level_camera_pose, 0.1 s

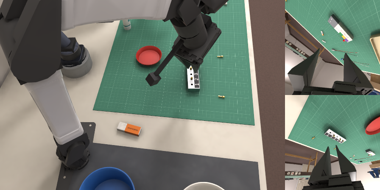R 77 516 424, 29 91 30, -75 2 66, 20. L 60 483 816, 61 79 -9, -36 38 85, 75. Camera 1426, -8 83 56, 100 10 0
R519629356529591530425502566020 L515621454561579491464538585075

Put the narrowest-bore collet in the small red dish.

R521632363524592531419501558020
